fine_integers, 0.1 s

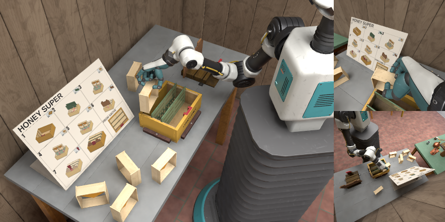R 479 -266 218, 24 44 -87, 89 -46 1, 19, tips 17 23 107, 17 70 108, 6 44 65, -10 43 57, -22 42 52. Base. Camera 508 673 1163, -7 -65 -76, -99 11 0
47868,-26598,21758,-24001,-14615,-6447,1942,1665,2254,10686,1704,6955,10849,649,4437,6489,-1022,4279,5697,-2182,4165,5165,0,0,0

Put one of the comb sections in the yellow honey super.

46588,-27219,21728,-24964,-13322,-6702,455,1598,2653,10476,1804,6258,10548,649,4435,6387,-1022,4279,5597,-2169,4077,5170,-1,6,0
